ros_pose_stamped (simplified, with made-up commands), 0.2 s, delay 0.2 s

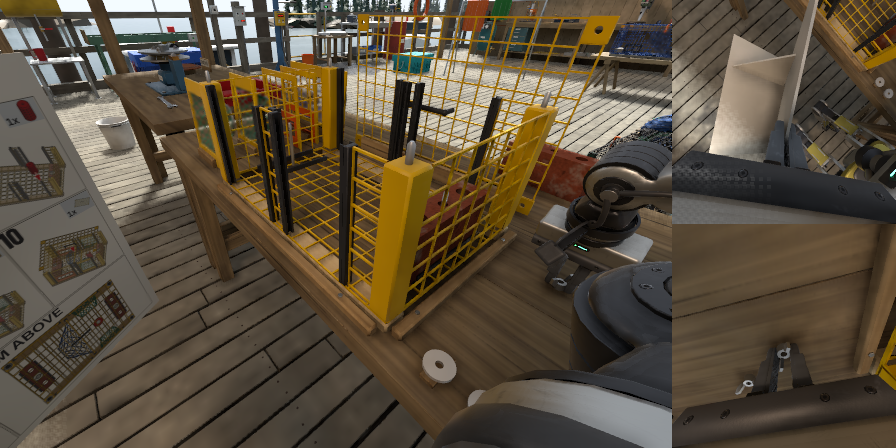R 123 -544 736, 0 -26 -97, 100 -1 0, 17. L 362 128 1028, 19 -29 -94, -83 -56 0, 3. Base. Head -40 36. Camera 107 -56 1084, 62 -52 -59, -64 -77 0
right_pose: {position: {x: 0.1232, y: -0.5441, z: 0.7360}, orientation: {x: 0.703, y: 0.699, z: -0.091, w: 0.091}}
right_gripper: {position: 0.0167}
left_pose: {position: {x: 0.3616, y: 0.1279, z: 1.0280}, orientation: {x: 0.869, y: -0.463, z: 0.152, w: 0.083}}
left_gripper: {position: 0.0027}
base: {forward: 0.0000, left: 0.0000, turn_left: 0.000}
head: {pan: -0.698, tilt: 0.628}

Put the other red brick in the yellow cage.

right_pose: {position: {x: 0.1235, y: -0.5435, z: 0.7423}, orientation: {x: 0.703, y: 0.699, z: -0.091, w: 0.091}}
right_gripper: {position: 0.0357}
left_pose: {position: {x: 0.3614, y: 0.1282, z: 1.0288}, orientation: {x: 0.869, y: -0.464, z: 0.152, w: 0.083}}
left_gripper: {position: 0.0002}
base: {forward: 0.0002, left: 0.0000, turn_left: 0.000}
